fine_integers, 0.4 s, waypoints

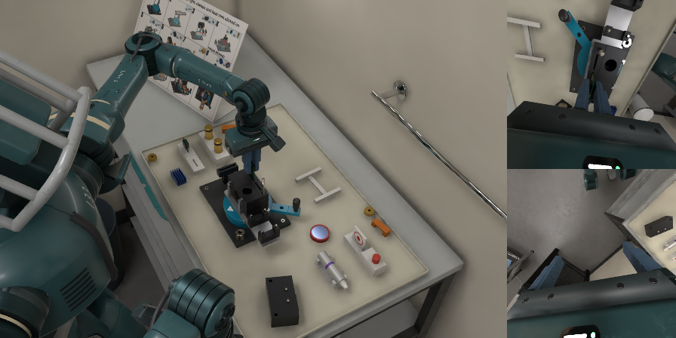R 371 -189 1168, 0 0 -100, 0 100 0, 110. L 354 393 998, 0 0 -100, -82 -57 0, 10. Base. Camera 469 -504 1935, -8 69 -72, 99 12 0
37114,-18882,116767,-1,31415,7,11000,35372,39297,99822,27832,-14470,-8,985,0,0,0

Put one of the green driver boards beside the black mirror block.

37118,-18891,116763,-2,31415,6,11000,35379,39292,98967,27832,-14475,-3,0,-14,-15,1
